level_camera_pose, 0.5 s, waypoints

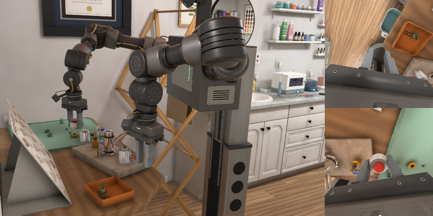R -367 429 1352, 0 100 0, -84 0 54, 43. L -40 385 885, 0 100 0, -71 0 71, 28. Base. Camera 550, 1 24 97, 100 -3 0
R408607588500600500416500554043 L490596471500600500429500571028 B500500500

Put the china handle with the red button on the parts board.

R385620599500600501412500548033
